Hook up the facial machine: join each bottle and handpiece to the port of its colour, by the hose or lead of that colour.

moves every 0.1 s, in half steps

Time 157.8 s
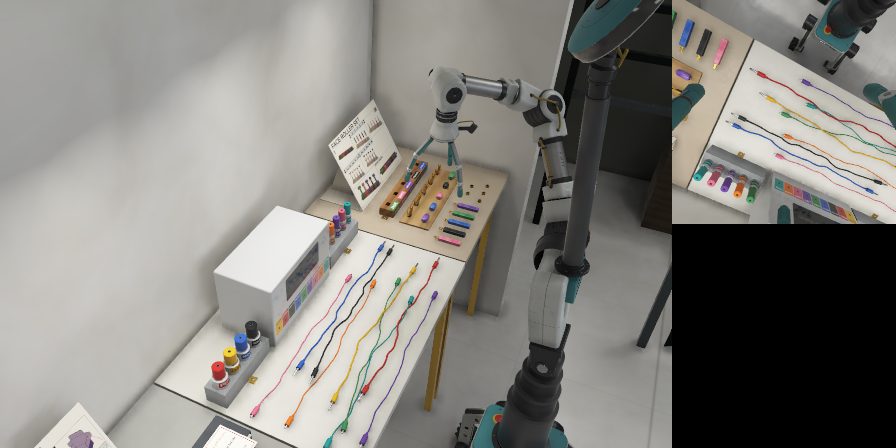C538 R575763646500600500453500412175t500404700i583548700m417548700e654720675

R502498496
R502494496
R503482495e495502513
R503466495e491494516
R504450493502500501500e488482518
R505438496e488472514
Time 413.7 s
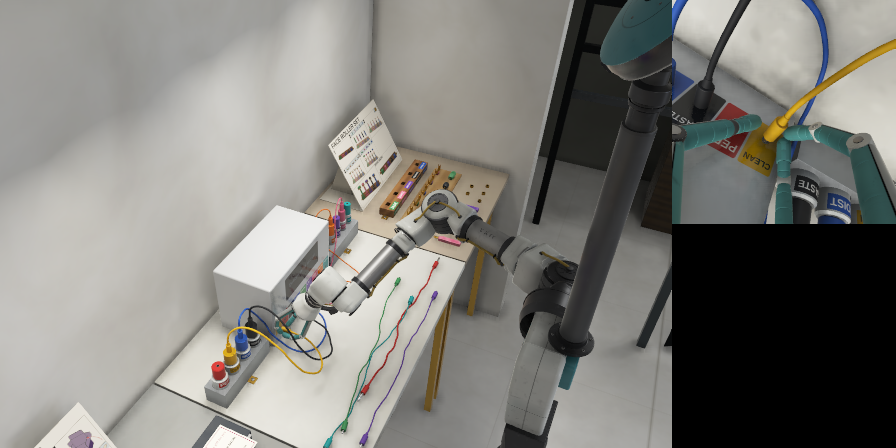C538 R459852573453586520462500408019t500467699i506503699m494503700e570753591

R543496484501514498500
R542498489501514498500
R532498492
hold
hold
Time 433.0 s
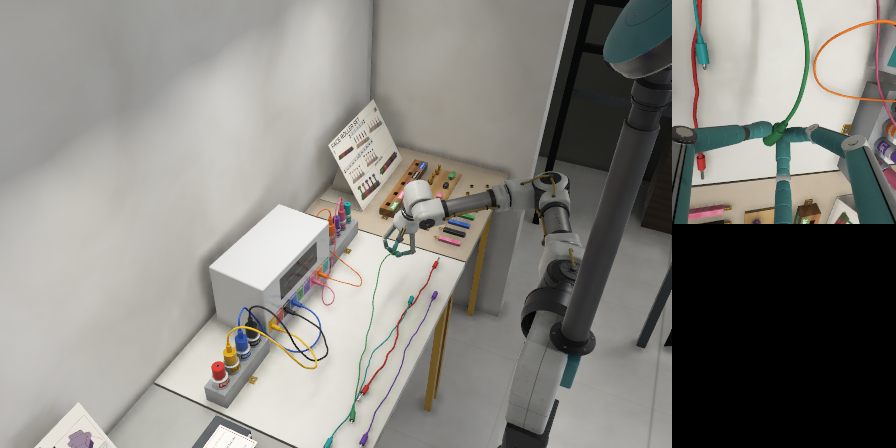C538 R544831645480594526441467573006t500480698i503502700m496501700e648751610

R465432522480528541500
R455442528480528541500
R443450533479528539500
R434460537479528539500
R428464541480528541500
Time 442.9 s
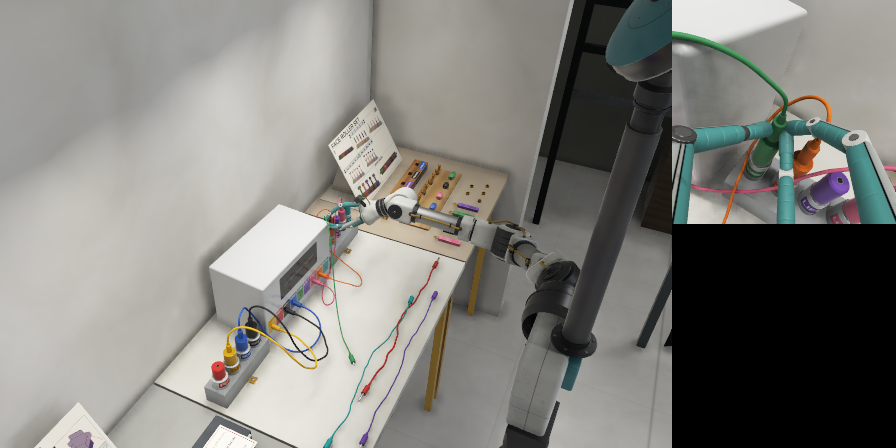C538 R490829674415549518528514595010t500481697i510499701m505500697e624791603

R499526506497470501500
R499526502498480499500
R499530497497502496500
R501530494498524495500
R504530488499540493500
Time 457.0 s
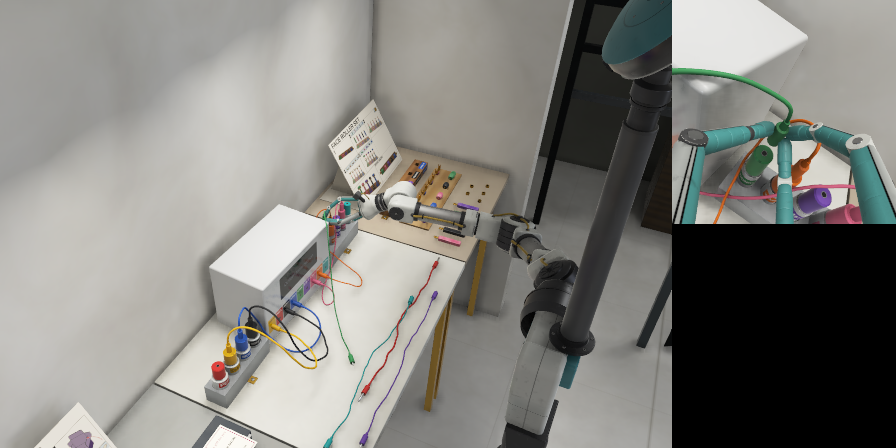C538 R489821672416549523528504596009t500483701i506504700m494505700e629786605

hold
hold
Rt500508498i500498500m501498500
Rt500513496i499497499m502497499
Rt500519495i499495499m503495499
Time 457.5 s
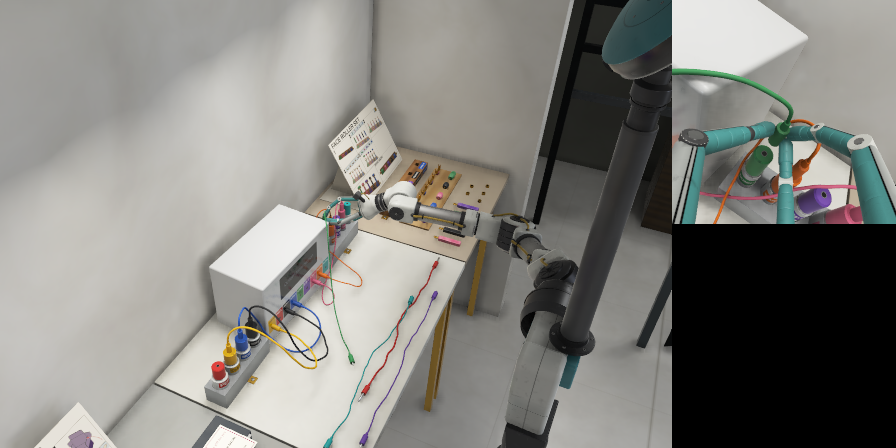C538 R489821672416549523528504596010t500484701i507506700m494506700e629786605

Rt500523493i497492497m503491498
Rt500525491i496487496m503487497
Rt500525490i494482494m502481495
hold
hold
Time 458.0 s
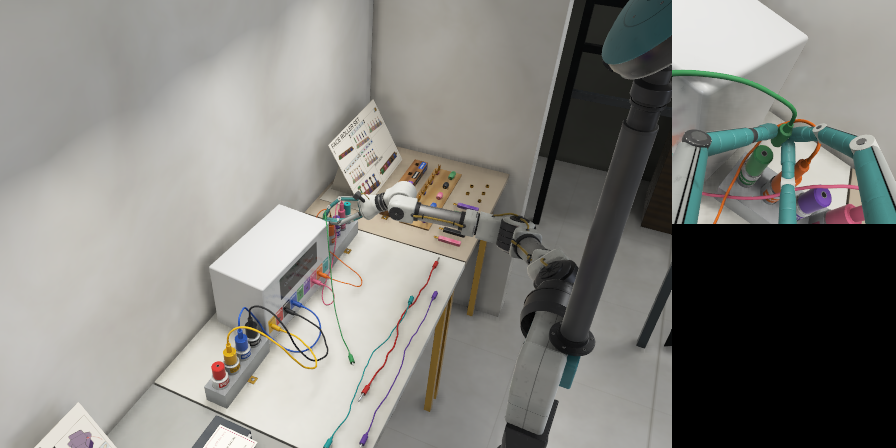C538 R489821672416549523528504596010t500487700i507508700m494508700e629786605

hold
R499502493498500492500
R499508490497500485500
R497514489497500485500
R499518490
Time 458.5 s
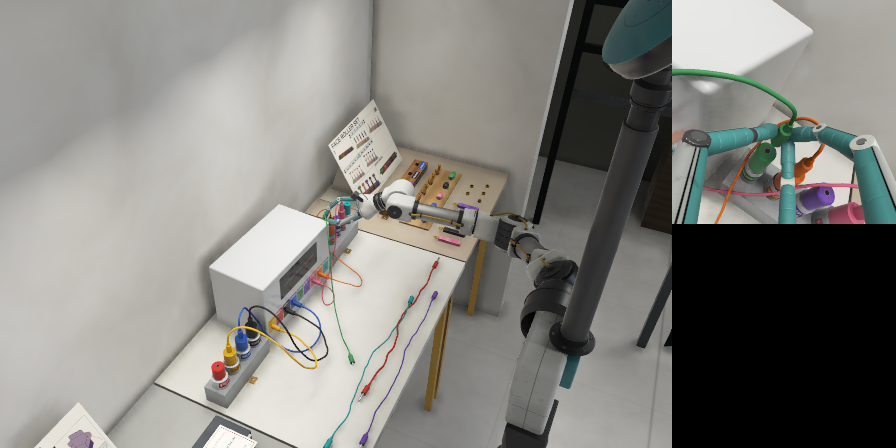C538 R489823672419554522528503596010t500487700i507508700m494508700e627785606

R501520494
R502516496
R502512496
R500510496500502500500
R501510494500506500500
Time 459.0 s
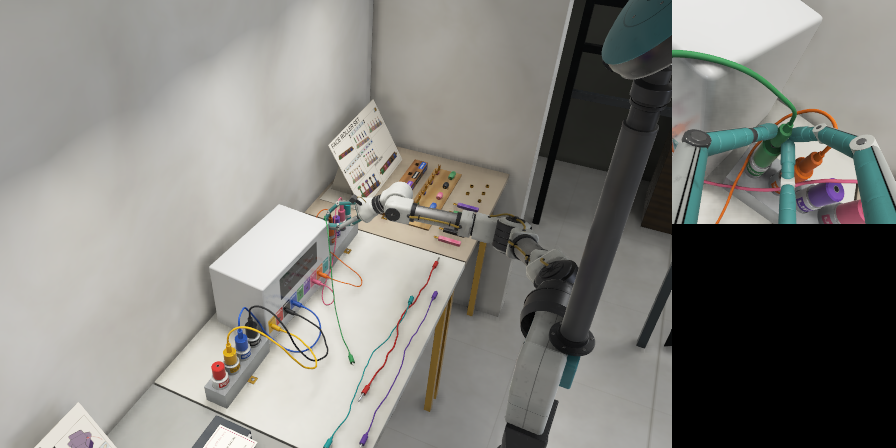C538 R489827671420555522529503596010t500487700i507508700m494508700e626786605

R501510494500512500500
R502512492500516500500t500504499i498492499m500491499
R500514491500518500500t500506498i496488498m499486499
Rt500510497i494484497m498483498
Rt500516494i491484495m496481497
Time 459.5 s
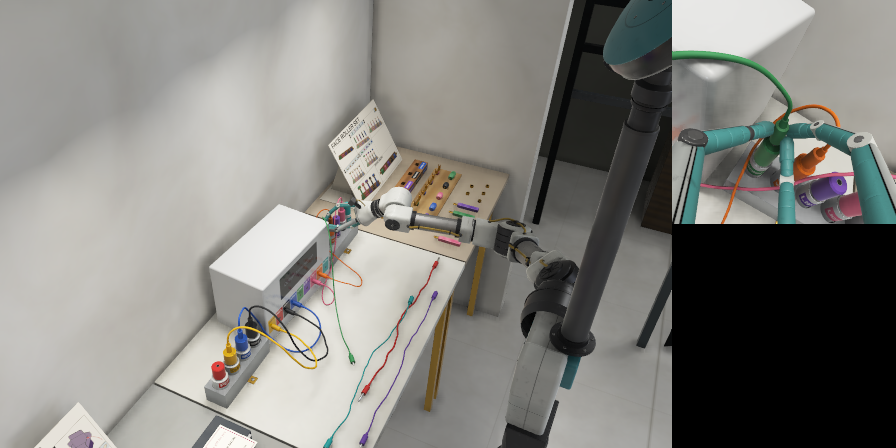C538 R489828671422555530537503593010t500482701i509503701m497505700e626789604

R500508496499504497500t500523492i488485494m494481497
Rt500527490i486487492m493482497
hold
R500510496
hold
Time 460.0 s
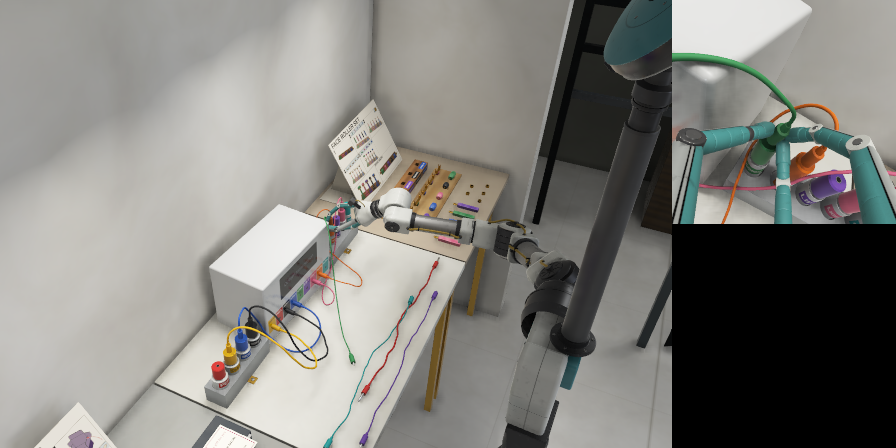C538 R489828671422555531539503592009t500483700i504505699m491503700e626790604

hold
hold
hold
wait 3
R498510495499498497500
R497506494505490491500
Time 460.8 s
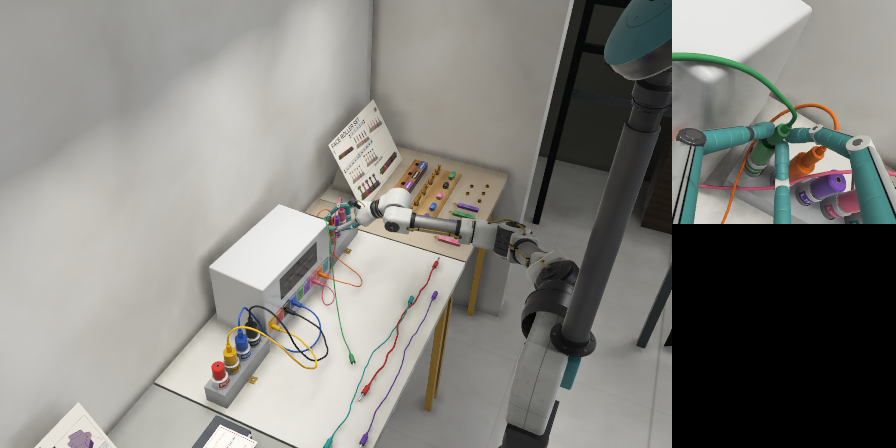C538 R489828671422555531539503592010t500483700i504505699m490503700e626790604

R496504495511482483500
R494500494517474477500e475466512
R494500494518470475500e471464512
R495504497515470481500e473470508
R496510498508472489500
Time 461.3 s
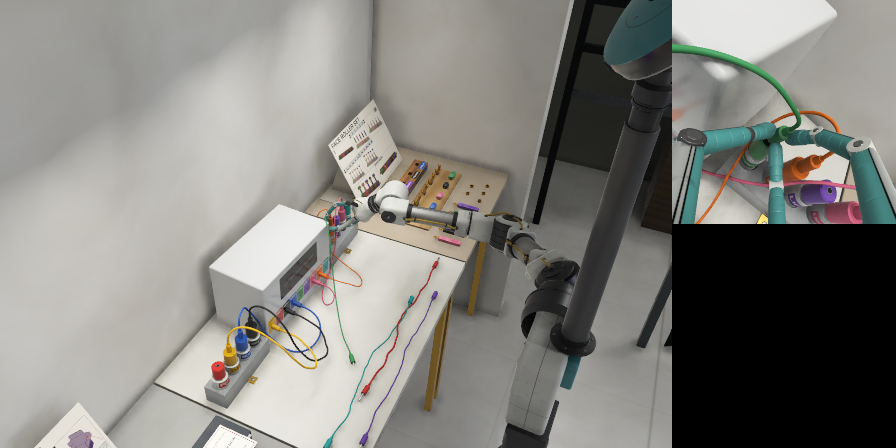C538 R489827671425561525524490597014t500485699i502507699m483495700e623784606

Rt500507500i506493501m519512499
Rt500510500i510488501m524509497
Rt500513499i510483500m527507495
Rt500515497i498481495m526503492
Rt500517495i492482494m515499494
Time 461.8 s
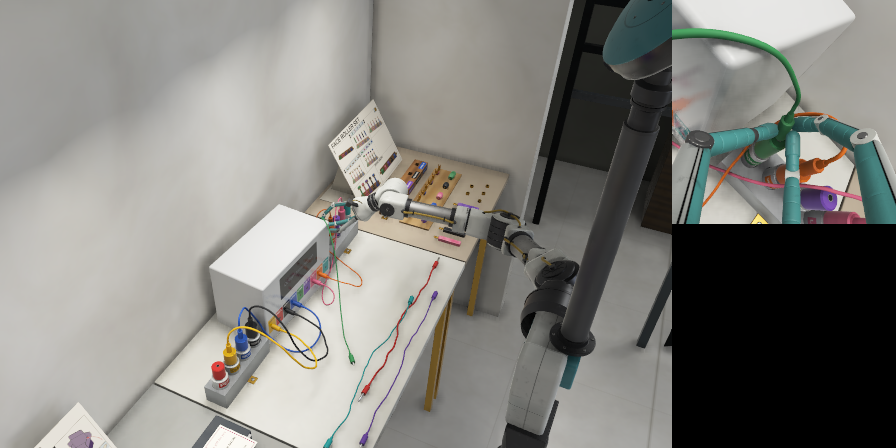C538 R489829671425563520516488598016t500487702i518505703m510507696e621783606

Rt500518492m496496500
Rt500495498m480495505
Rt500483503m470495508
Rt500478505m477497506
Rt500477505m492500502
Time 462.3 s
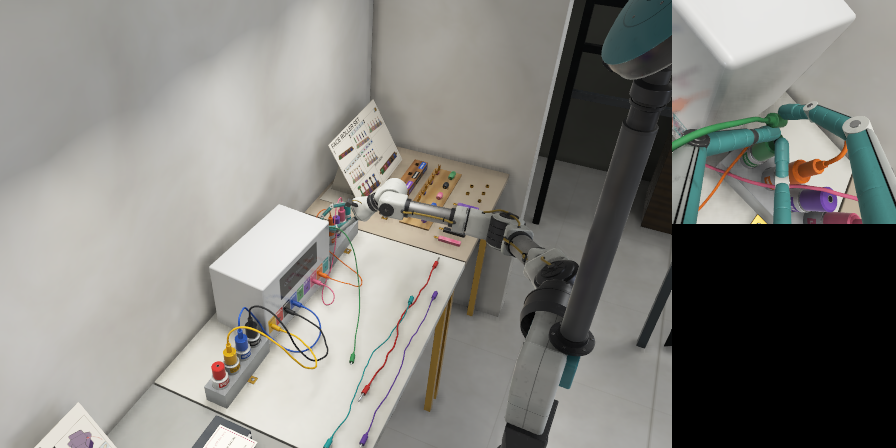C538 R488829671425563520516488598021t500485699i522487700m490501700e621783606

Rt500485504m505502499
Rt500505500i498498499m506502499
Rt500515498
Rt500515497m501500500
R502496496
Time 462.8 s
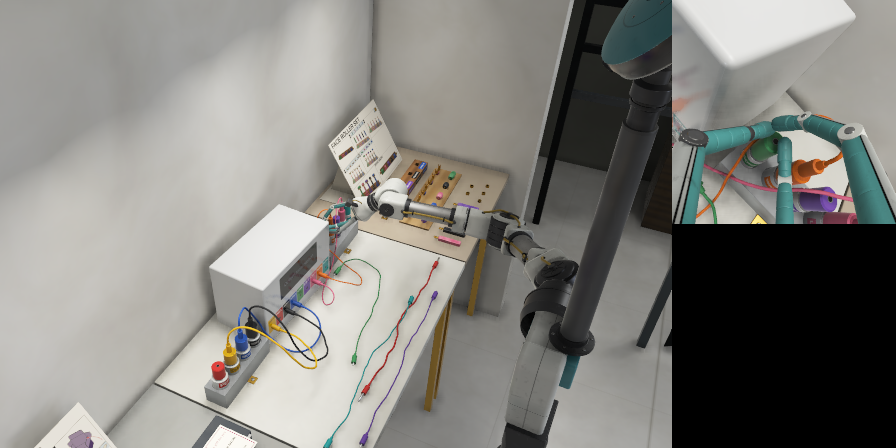C538 R488829671425563520516488598013t500484701i510487697m495504700e621783606

Rm499499500
Rt500503499
hold
hold
R515484492
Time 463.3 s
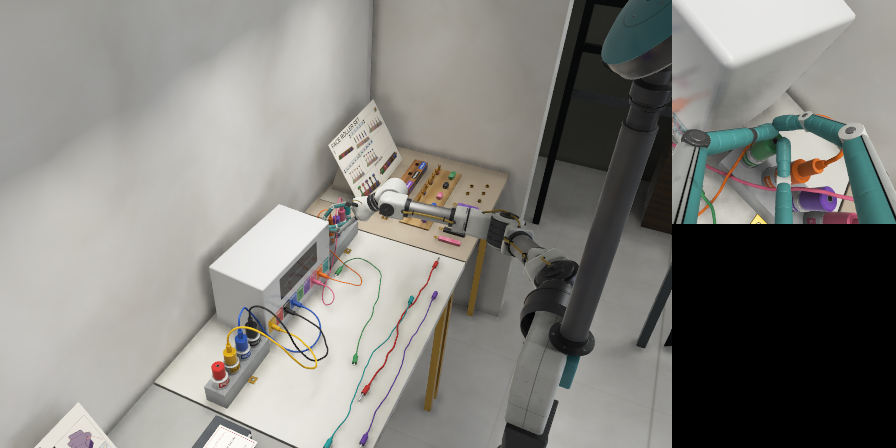C538 R488829671425563520516488598011t500487700i510487697m494503700e621783606

R532472488
R554458484
R570452483499500497500
R581452485495498488500
R586454487488498475500
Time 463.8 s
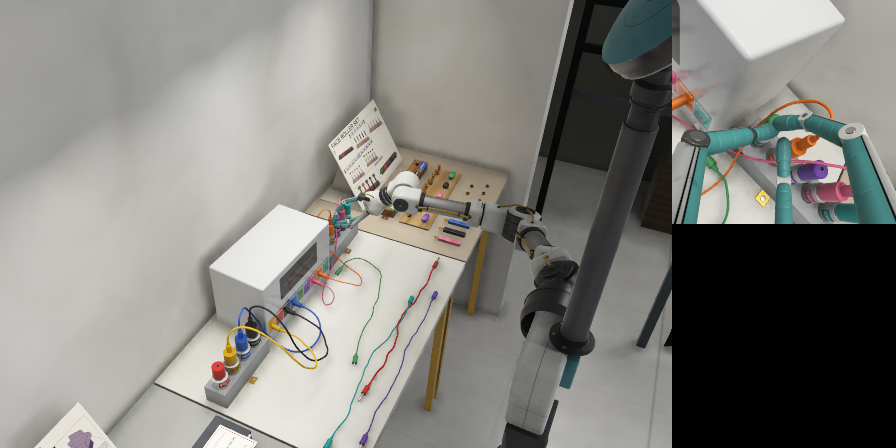C538 R500822669426565519515488598011t500487700i510487697m494503700e632779608

R593462491482498465500
R596470495480500462500
R590476497481500464500
R579482497483500468500
R563486497486500472500
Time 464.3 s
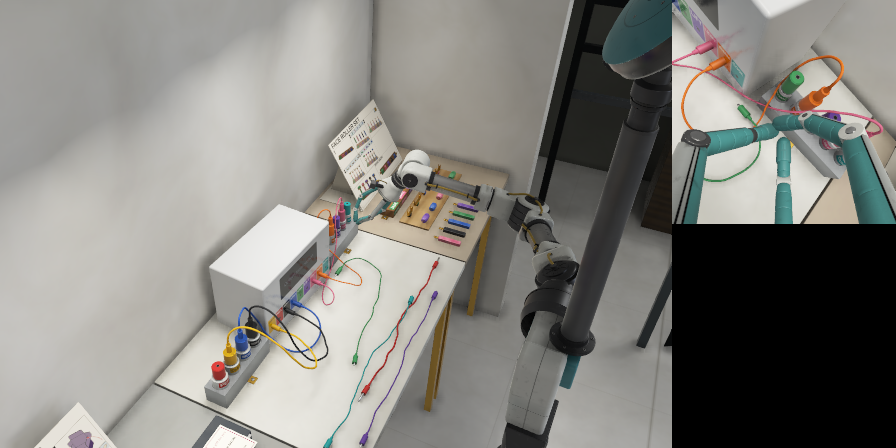C538 R518818668443582510513497599011t500487700i510487697m494503700e636771609

R547490498490500476500
R529492497492500485500
R517494498
hold
hold
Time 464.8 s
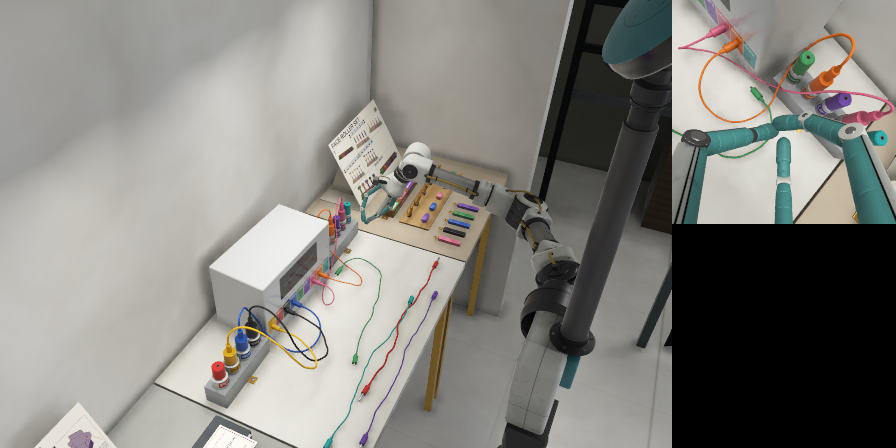C538 R524818668450587506513500599011t500487700i510487697m494503700e634769610

hold
hold
Rt500486500i506522502m487508500
hold
Rt500485500i509519502m486508500
Rt500486500i509508501m492505500
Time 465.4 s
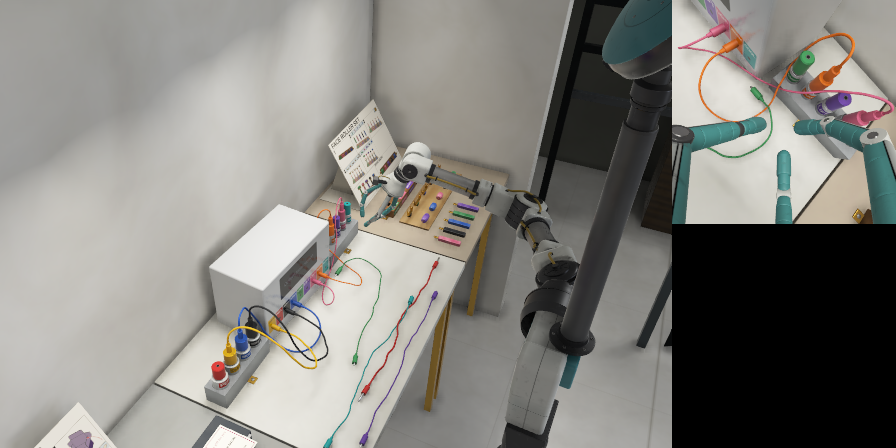C538 R524818668451587506513500599037t500470700i518510699m480512700e634769610

hold
hold
hold
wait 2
Rt500507500i486492501m513492501
hold
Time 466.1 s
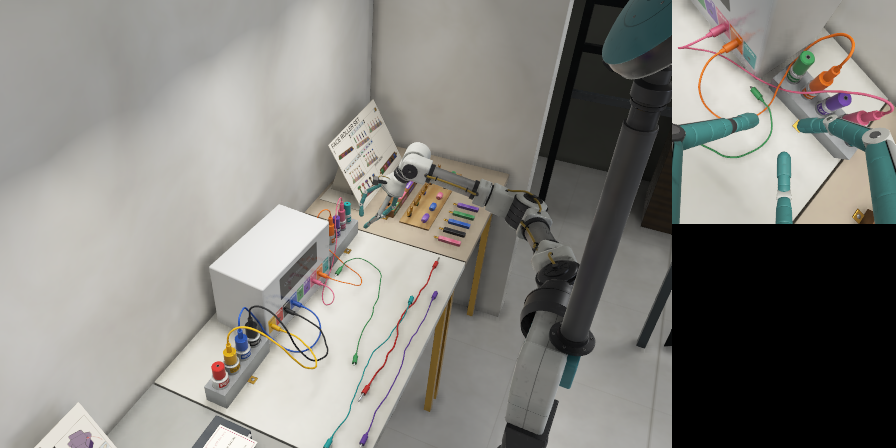C538 R524818668451587506513500599035t500466700i516509701m483510701e634769610

Ri486492499m514492499
Rm508495499
hold
Rm502499500
Ri499500500
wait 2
R500504496509484500500e496494503
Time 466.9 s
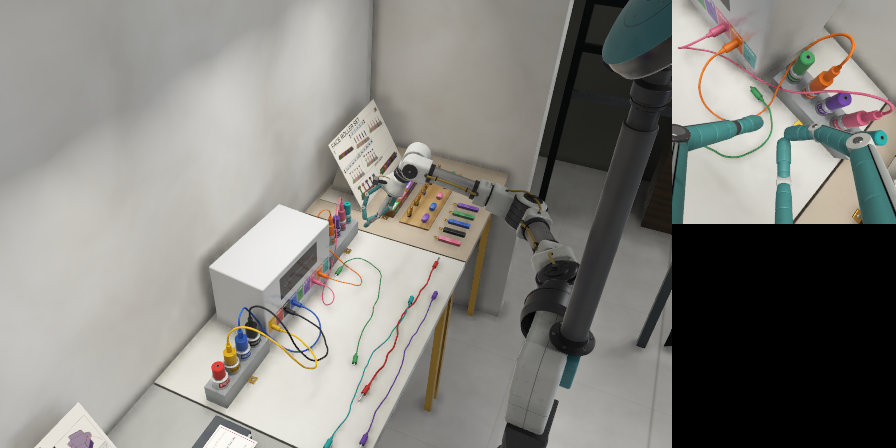C538 R524818668451587506513500599017t500469700i506503700m494503700e634769610

R499512493519466499500
R499520490529444497500
R499526488536430497500
R498530487542418498500
R497532489547412498500
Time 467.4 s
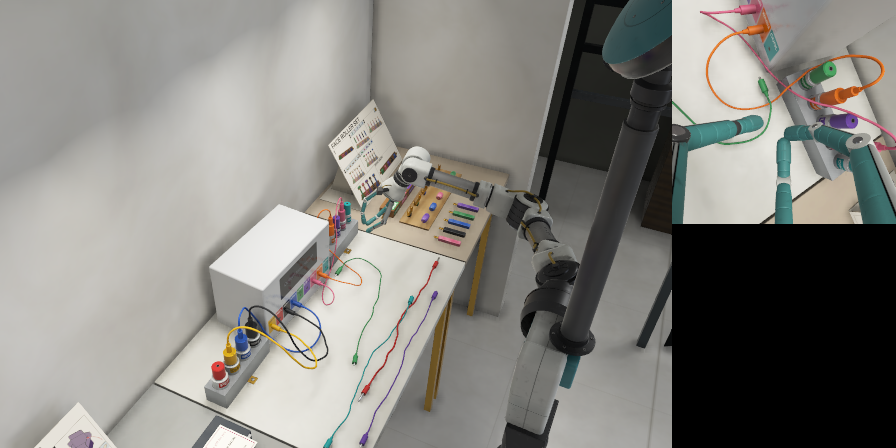C538 R523822667450586504478482596017t500469700i506503700m494503700e635769610

R498532487548408499500
R498534487548406499500
R498536487550404500500
R498536487550404500500
R498538487552404501500
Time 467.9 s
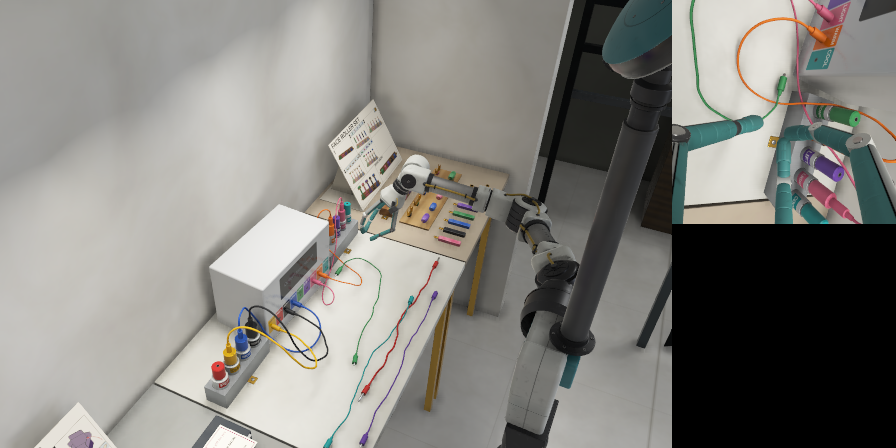C538 R522830665449586500428457554017t500469700i506503700m494503700e634772609

R498538487552404501500
R498540487553404503500e492512498
R499540486553404503500e492510498
R499538486552404505500
R499536486552406505500
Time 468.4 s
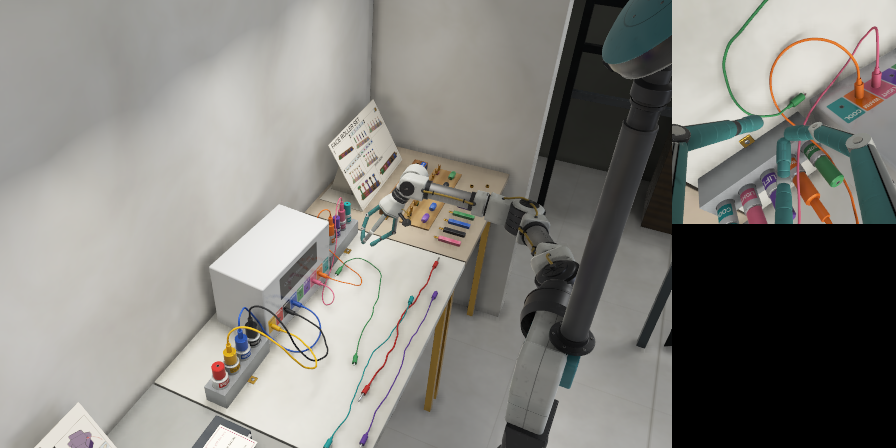C538 R522838663448585497416448483017t500469700i506503700m494503700e634774609

R498538487552406505500
R496540486549412506500
R494552481536434506500
R494564477523460503500
R494566477
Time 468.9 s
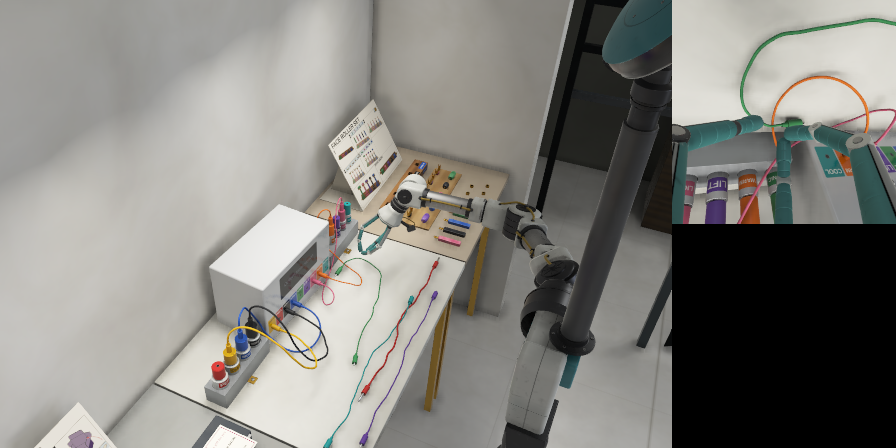C538 R521848660447585493442458431017t500469700i506503700m494503700e632778608

R494564477
R495556484
R499554490
R501548494
R504540497
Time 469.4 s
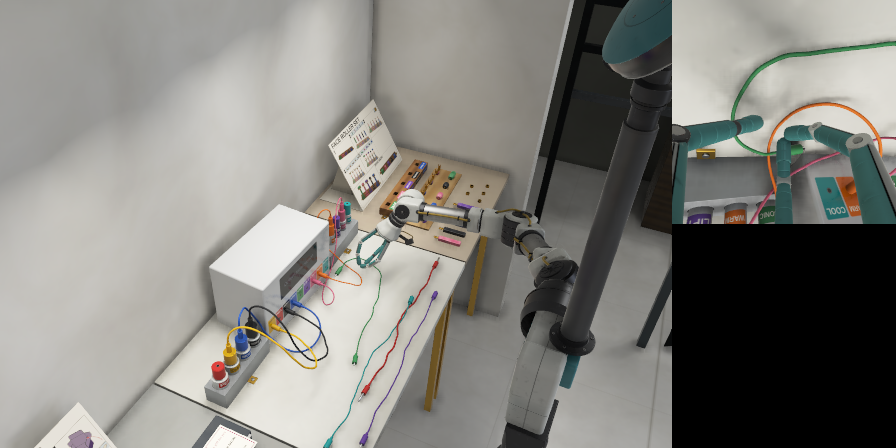C538 R520860658447585494444460428017t500469700i506503700m494503700e631783606

R509524505
R518512517
R525502525
R529498531t500500499e490494501
R532498533t500498499
